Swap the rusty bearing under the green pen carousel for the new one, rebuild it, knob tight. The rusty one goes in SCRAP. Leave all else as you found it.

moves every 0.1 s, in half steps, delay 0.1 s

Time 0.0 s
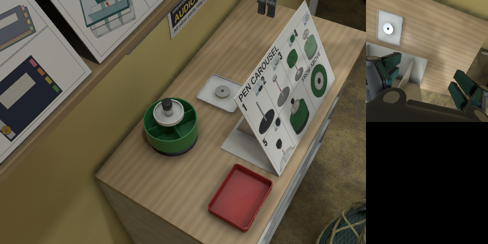C554 R553689492501600501554499584112e669601494

hold
R499498498
Re503508497
Re505516496
R500498500e506522495
Re506526492
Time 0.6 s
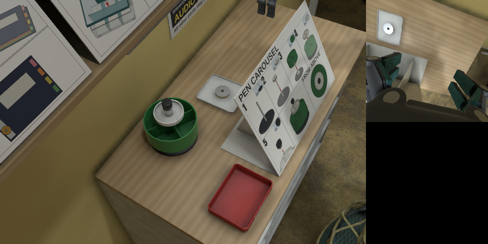C554 R552689492500600500554499584112e669602494

Re506528492
R500500500e505524493
Re503518495
hold
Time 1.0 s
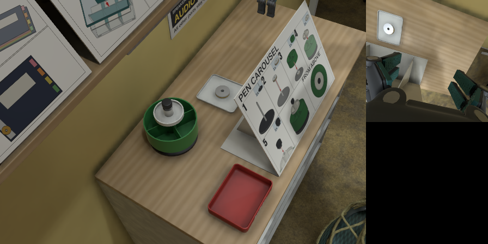C554 R552689492500600500554499584112e671608492

hold
hold
hold
hold
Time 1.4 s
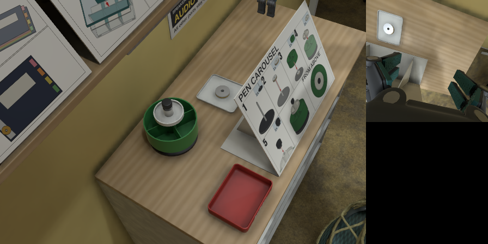C554 R552689492500600500554499584112e671609492

hold
R487500487500498500460
R471502472500496500460
R450502455500492500460e450496484
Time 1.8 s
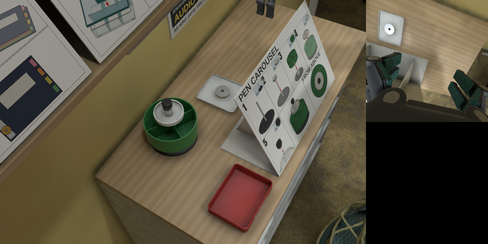C554 R552689491500600500554500584112e670609491

R435500440500490500460e435498478
R427502433500490500468e426496473
R423502429500488500500e421496470
R422502430501488502500e421498470
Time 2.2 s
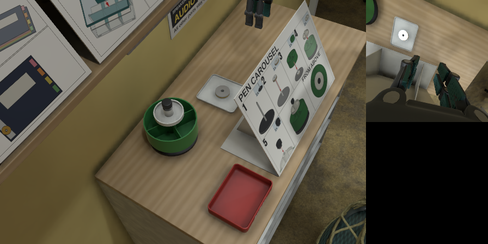C554 R536689477501600500547499588042e656608486

R420502428500488503500e421502467
R420502428498488501500e421504464
R420502428498488501500e421508464
R422502430500490503500e423510463
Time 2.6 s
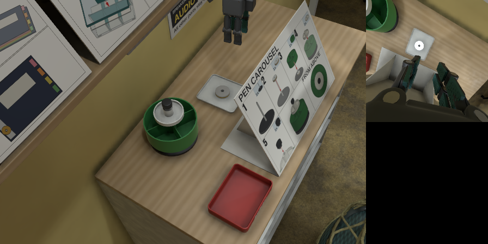C554 R519690462501600500539499592042e638608479

R423502429501490502500e423514460
R423502429500488500500
R420502428498488501500
R422502430500488503500
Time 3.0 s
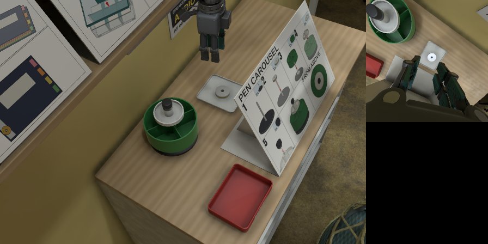C554 R502691446501600500531499595042e620611470

R422502430500488503500e425526453
R422502430498488501500e425532453
R423504431500488500500e426534447
R426502432501490502500e430536443
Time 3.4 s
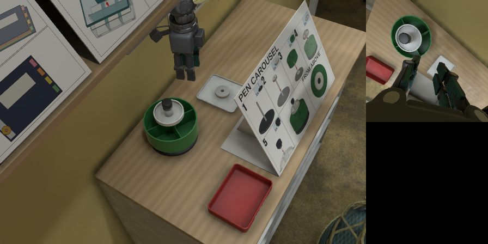C554 R486691432501600500523500597042e603617458

R429502436500490503500e437536446
R448502452500492503500e452528457
R465500470500494503500e469520471
R483500486e486510486
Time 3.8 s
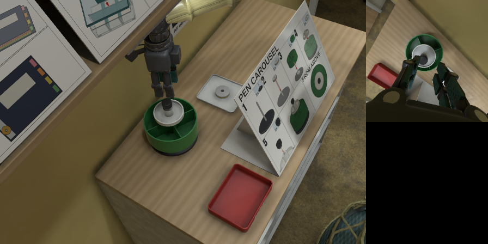C554 R471692418501600500515500599042e589624447

Re497502497
hold
hold
hold
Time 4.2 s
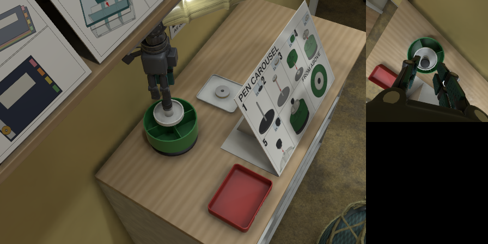C554 R469692417500600500514500599042e587626445

hold
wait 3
R502512496
R505526493502500499500
R504542492
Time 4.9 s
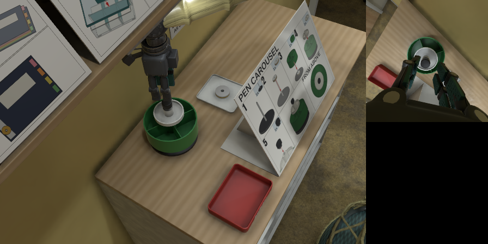C554 R470694417500600500514500599042e587626445

R502550493
R503546497
R503534500e495510512
R500520500
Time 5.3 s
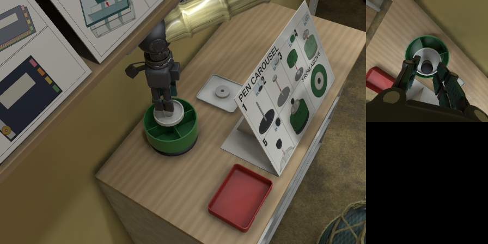C554 R470703416500600501514499599042e586627445

R498510501
R500504500
R502500499
R500500500500500500460
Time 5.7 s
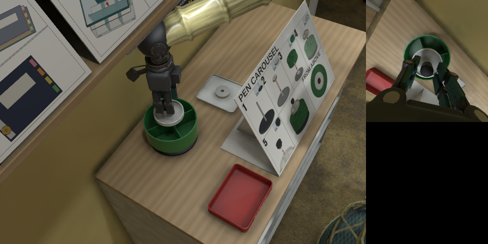C554 R470706416500600500514500599042e585628447

R500500500500500500460
R502500499500500500462
hold
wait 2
R500498500500454500500
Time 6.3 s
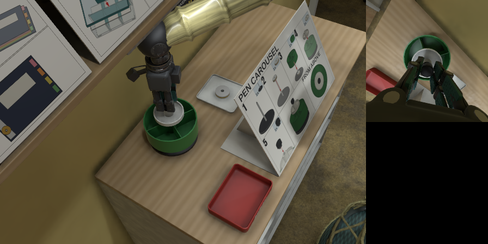C554 R470706416500600500514500599026e585628447

R500500500500408500500
R500500500500390500500e493532539
R500500500500388500500
R500500500500390500500e492534535
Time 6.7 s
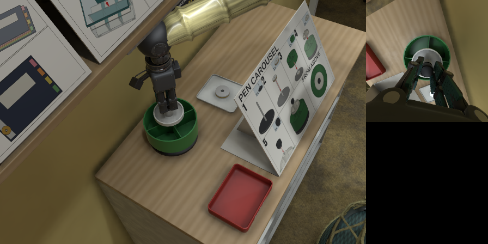C554 R470706416500600500471500596026e584632452

R500500500500390500500
R500500500500392500500e494534528
R500500500500394500500
R500500500500396500500e493532524
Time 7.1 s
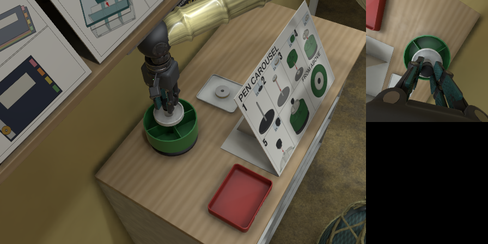C554 R470705416500600501405500532026e583639458

R500500500500396500500
R500500500500396500500e492530519
R500500500500396500500
R500500500500396500500e493528516
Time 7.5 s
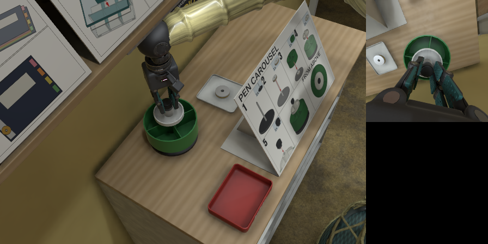C554 R470705416500600501411500455026e581646463

R500500500500396500500
R500500500500396500500e493528514
R500500500500396500500
R500500500500420500500
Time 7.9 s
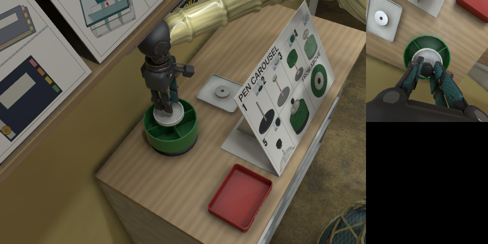C554 R470705416500600500470500405026e580652466

R500500500500462500500
hold
hold
R500500500500502500511
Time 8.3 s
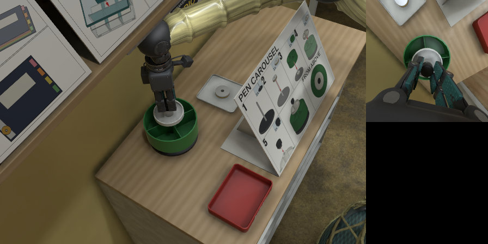C554 R470705416500600500506500400026e580654467

R500500500500512500500e498502501
R500500500500548500500
R502500499500584500500e504482492
R502498499500600500500
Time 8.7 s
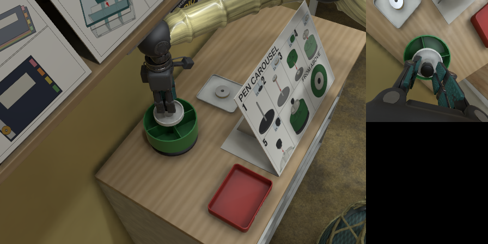C554 R470706416500600500490500401038e580653467

R500498500500604500500e505476488
R500498500500606500500
R500500497500606500500e506474485
R500498497500604500500
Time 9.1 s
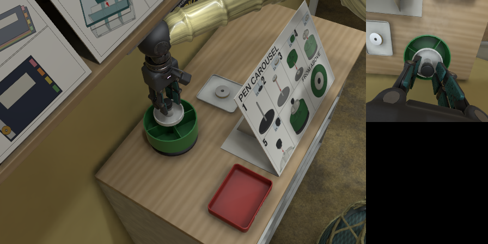C554 R470705416500600500422500437038e581647464

R500498500500604500500e506472482
R501498502500606500500
R500500500500604500500e506472479
R502498499500604500500
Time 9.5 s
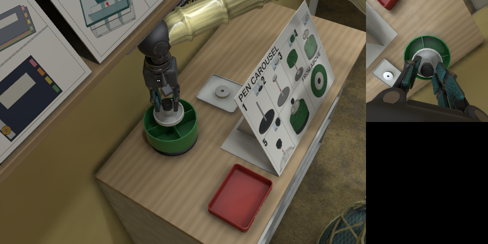C554 R470705416500600500401500512038e582641460

R500498497500604500500e507472474
R500498500500604500500
R498500501500604500500
R500498500500604500500e507472471
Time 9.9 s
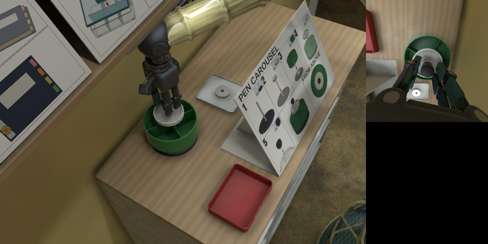C554 R470705416500600500440500580038e584635454

R500498497500604500500
R500500500500604500500
R500498500500604500500e506472464
R502498499500604500500
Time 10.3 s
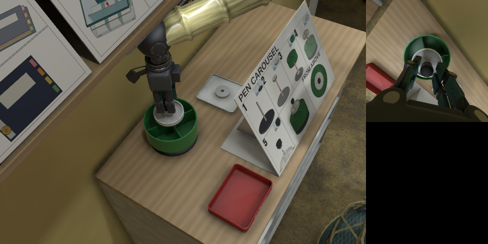C554 R470706416501600500515500599038e585628446

R501500502500604500500e505474459
R500498500500604500500
R500498500500604500500e504478455
R500498497500604500500
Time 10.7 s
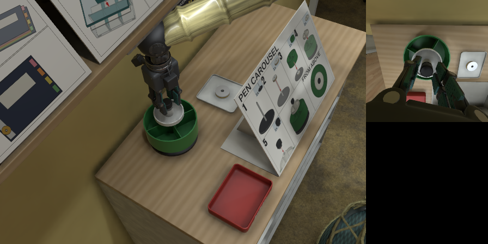C554 R470705416501600500582500558038e586623437

R502500499500598500481e503482453
R500498500501562502500
R500500500500516500500
R500500500500458500500
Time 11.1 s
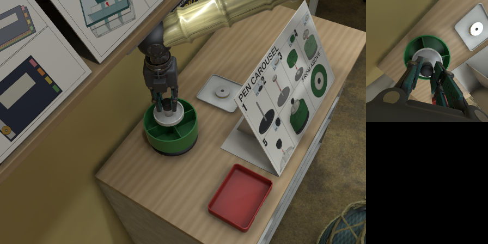C554 R470705416500600500600500495027e587619428

R500500500500412500500e498514545
R500500500500394500500
R500500500500390500500e498524554
R500500500500390500500
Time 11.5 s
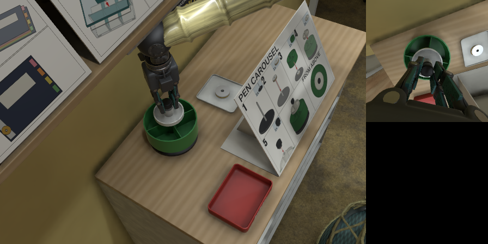C554 R470705416500600500589500546027e586622435

R500500500500390500500e497530549
R500500500500390500500
R500500500500390500500
R500500500500392500500e493532542
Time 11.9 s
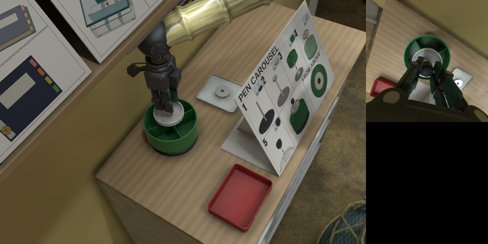C554 R470705416500600500524500597027e585628446

R500500500500392500500
R500500500500392500500e492532535
R500500500500390500500
R500500500500390500500e491534530
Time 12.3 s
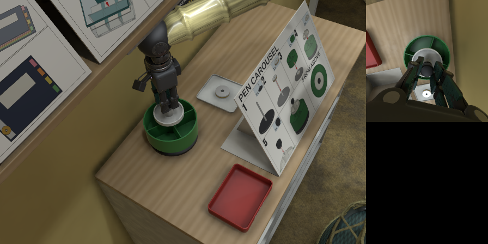C554 R470705416500600500445500583027e584634454

R500500500500390500500
R500500500500394500500e492532525
R502500499500396500500
R500500500500394500500e494530521
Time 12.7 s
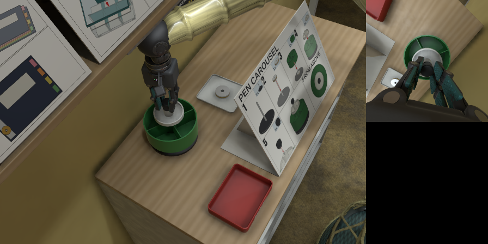C554 R470705416500600500401500516027e582641460

R502500499500396500500
R502500499500396500500e494528518
R502500499500396500500
R502500499500396500500e491530515
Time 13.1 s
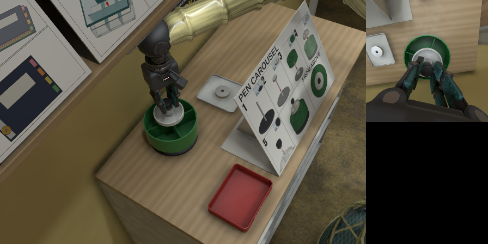C554 R470705416500600501420500440027e581647464

R502500499500396500500
R502500499500396500500e492528512
R502502499502396499500e490534513
R500502500502420499500e490534510
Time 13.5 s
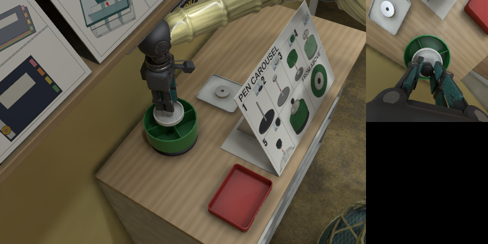C554 R470705416500600500487500401027e580653467

R500502500500462500500
hold
hold
R501502502500502500511
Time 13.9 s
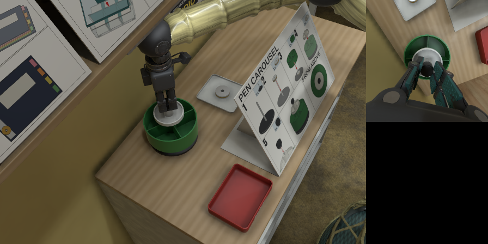C554 R470705416500600500524500403027e579658468

R501502502500512500500
R500502500500548500500
R500500497500584500500
R500496497500600500500e511452478
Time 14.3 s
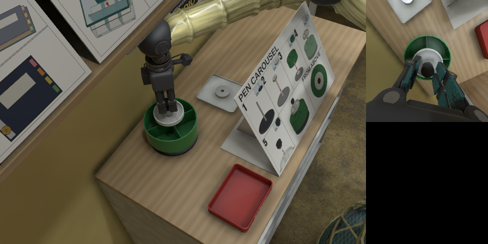C554 R470705416500600500515500401038e579656468

R502496499500602500500
R500496500500602500500
R500500500500604500500e507474486
R500500500500604500500
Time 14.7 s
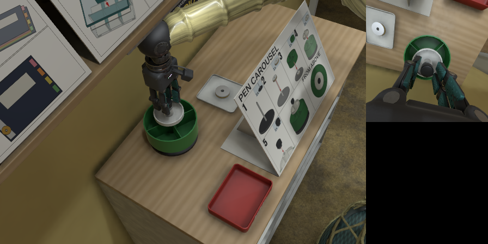C554 R470705416500600501444501417038e581647463

R500498500498602501500
R502498499498604501500e507474484
R502498499500606500500
R500500500500608500500e505472475
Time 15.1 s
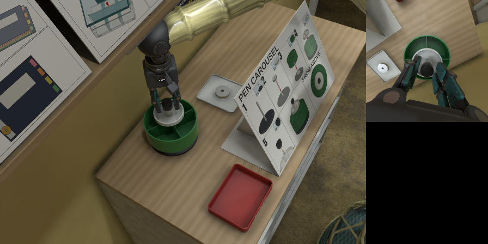C554 R470705416500600500400500492038e583641460

R499498498500608500500
R500498500500608500500e506470472
R500498500500610500500
R502500499500608500500e507470468
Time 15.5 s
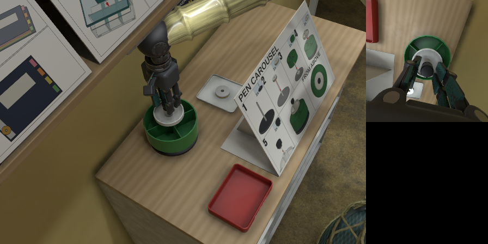C554 R470705416500600500427500568038e584635454

R502498499500608500500
R500498500500608500500e506472464
R500498500500608500500
R500498500500602500500e505476462
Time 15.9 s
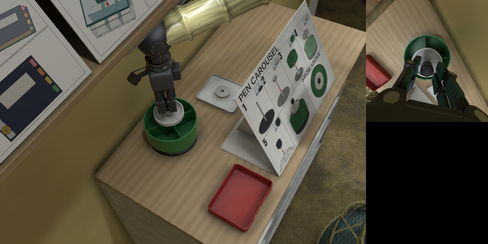C554 R470705416500600500501500600038e585628446

R500498500500596500500e502484475
R500500500500592500500
R500500500500600500500e504480461
R500498497500606500500
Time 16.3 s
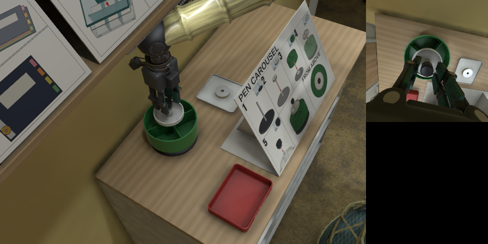C554 R470705416500600500569500572038e586623439

R502498499500606500500
R500500500500594500481e502482455
R500500500500556500500
R500498500500506500500
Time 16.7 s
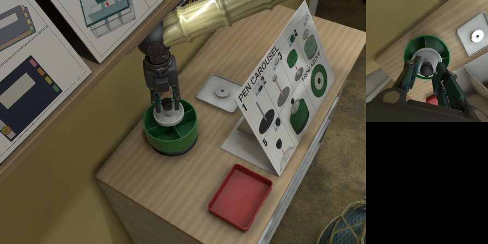C554 R470705416501600500600499503037e586619428

R501500502501450502500
R501500502501408502500e499518550
R501500502500392500500
R500500503500390500500
